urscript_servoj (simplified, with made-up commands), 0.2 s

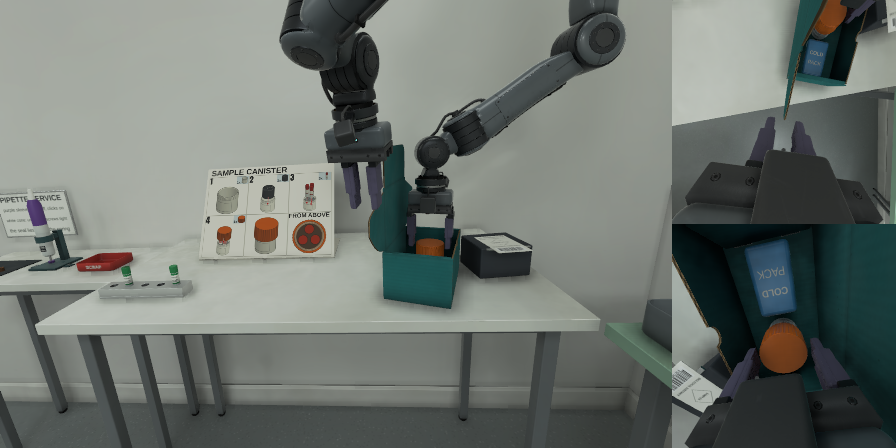R joints -5 0 -39 67 7 -63 -73, 276 -31 86, 0 1 -100, 96 27 0, 73. L joints -15 29 -11 105 -68 -52 12, 279 220 231, 6 -22 -97, -96 -27 0, 26. Torso joints 763. Base. Camera -29 652 330, 64 -73 -25, -76 -65 -6
right: servoj([-0.0839, -0.0060, -0.6737, 1.1626, 0.1188, -1.0929, -1.2768])
right: rq_move(57)
left: servoj([-0.2673, 0.5009, -0.1882, 1.8339, -1.1834, -0.9135, 0.2111])
left: rq_move(183)
set_torso([0.763])
set_base([0.000, 0.000, 0.0000])

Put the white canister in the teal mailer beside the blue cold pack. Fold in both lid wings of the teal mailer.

right: servoj([-0.1239, 0.0401, -0.6809, 1.3303, 0.1240, -1.2017, -1.2780])
right: rq_move(165)
set_base([0.000, 0.000, -0.0001])
